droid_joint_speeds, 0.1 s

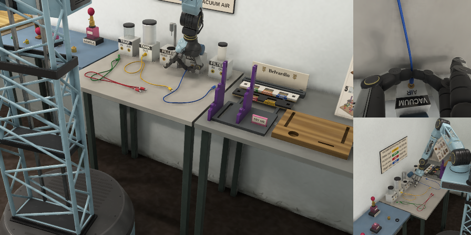R joints 62 70 21 103 -50 7 -84, 543 -396 38, 22 9 -97, 19 97 14, 0, tips 0 -12 158, 30 103 174, 0 8 161, -30 95 176. Torso joints 729. Camera -1152 -865 830, 82 25 -52, 31 -95 3

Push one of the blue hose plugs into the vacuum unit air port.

[-0.01, 0.01, 0.02, -0.03, 0.01, 0.03, 0.00, 1.00, 0.000, 0.000, 0.000, 0.000, 0.000, 0.000, 0.000, 0.000, 0.000, 0.000, 0.000, 0.000, 0.000]
